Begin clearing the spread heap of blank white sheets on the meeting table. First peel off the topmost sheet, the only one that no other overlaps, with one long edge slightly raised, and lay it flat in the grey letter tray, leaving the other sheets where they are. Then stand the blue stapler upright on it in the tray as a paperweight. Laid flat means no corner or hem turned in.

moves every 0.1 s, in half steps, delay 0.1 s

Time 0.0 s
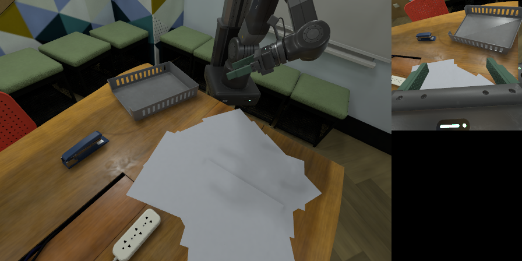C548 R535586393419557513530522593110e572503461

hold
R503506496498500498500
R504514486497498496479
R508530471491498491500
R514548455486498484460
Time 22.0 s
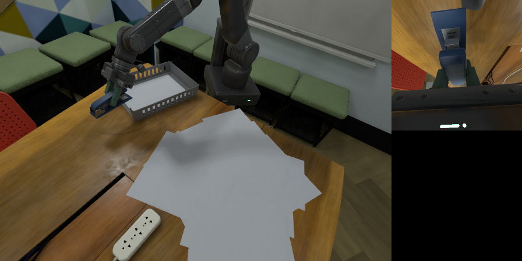C548 R434626391466582453581500441027e520517450

R548500597
R548500597
R548502597
R546504595
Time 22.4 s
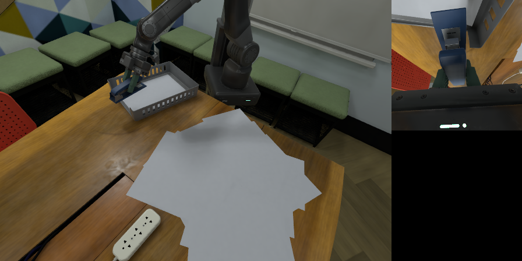C548 R444626412466582453581500441027e527510461

R544508593500498500500
R543516586
R538528578
R530536562
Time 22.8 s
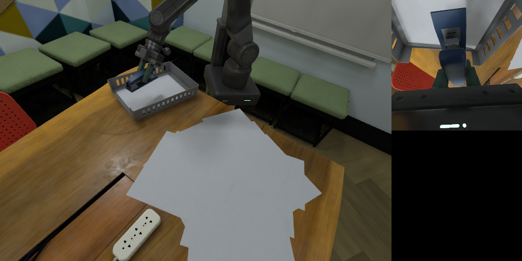C548 R453628430467582453581500442027e531507468

R524538548
R518530531
R512520518
R505508509
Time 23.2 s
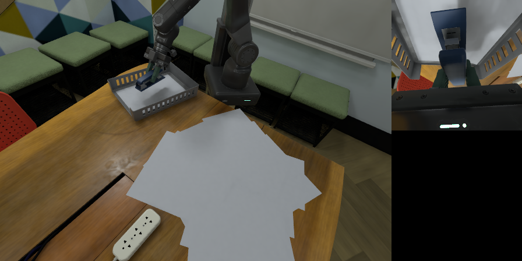C548 R458636441467582453582500442027e528508472

hold
R502498500
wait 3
R502498498
hold
R502500498
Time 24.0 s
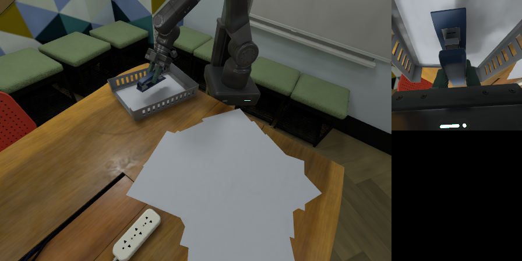C548 R458637442467582453582500442027e527509472

hold
hold
hold
R502506500
R502518500
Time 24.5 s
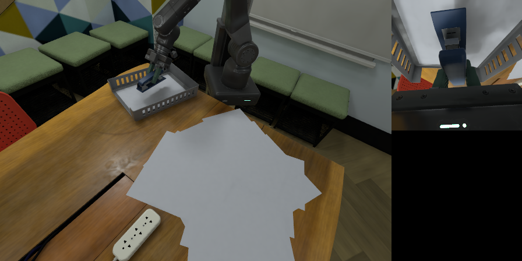C548 R458638442467582453582500442027e526509472

R502534500
R502544500
R502540498
R502530498
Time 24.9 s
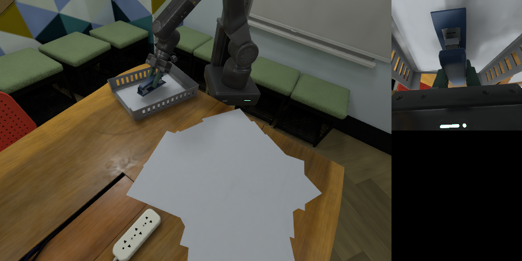C548 R458646442467582453581500442027e517513471

R502516500
R502508500
R502502500
hold
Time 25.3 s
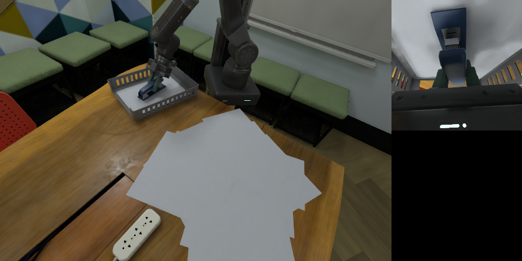C548 R458649442467582453581500442027e515514471

hold
R502500500500500500533
hold
hold
R502498500500500502500
